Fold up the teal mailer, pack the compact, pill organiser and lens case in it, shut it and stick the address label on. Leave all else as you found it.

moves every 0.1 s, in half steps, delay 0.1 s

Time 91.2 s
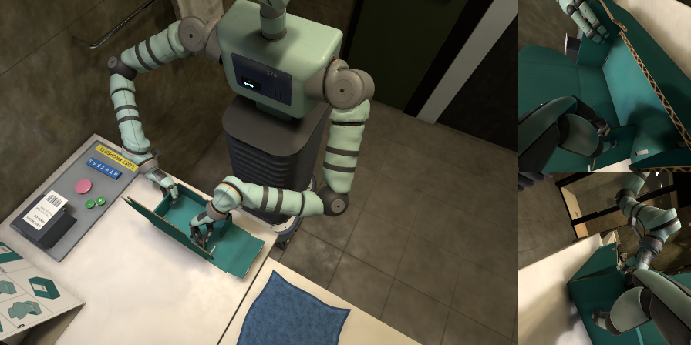C561 R420729348501586448586473456004t513533603i516549603m504550604e382675446 L453724313501584446600497496000t513466604i518456605m504457604e547698333

Rt503527485
hold
R504496500499498498500
hold
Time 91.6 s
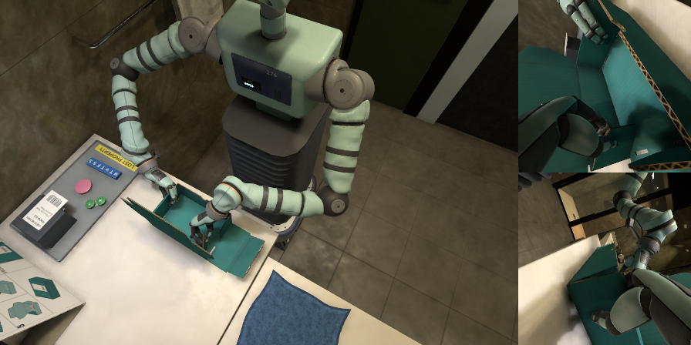C561 R420729348503585447585470457004t512532603i515548603m503549604e383677447 L453724313501584446600497496000t513466604i518456605m504457604e547698333

hold
R504504500t503525487i502487495m501492496
R504514500t501519491i503491497m501494497
R504518500t500515494i502494498m500496498
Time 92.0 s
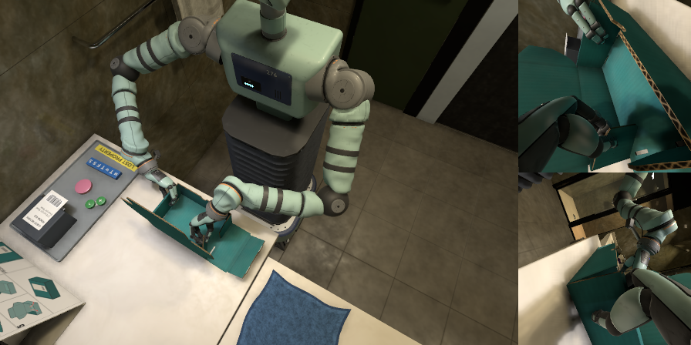C561 R420729348503585447585470457004t512532603i515548603m503549604e383678447 L453724313501584446600497496000t513466604i518456605m504457604e547698333

R504524500t500512495i501496499
R504528499t504510497m500498499
R504530499t505509498i500497500
R502526499t505509498i500498500m500499500
